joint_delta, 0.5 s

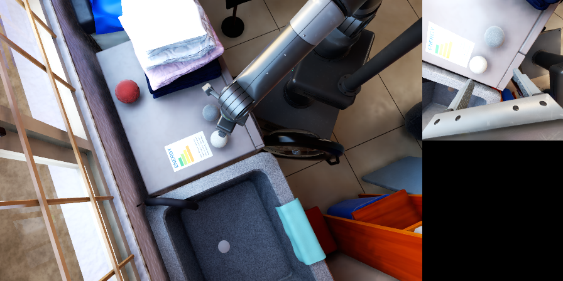R joints -68 22 -5 98 -1 61 69, 301 501 985, 4 -3 -100, -8 -100 3, 88. Camera 271 725 1815, 7 -17 -98, -93 -37 0

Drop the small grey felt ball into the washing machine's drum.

R555537483519498436452500
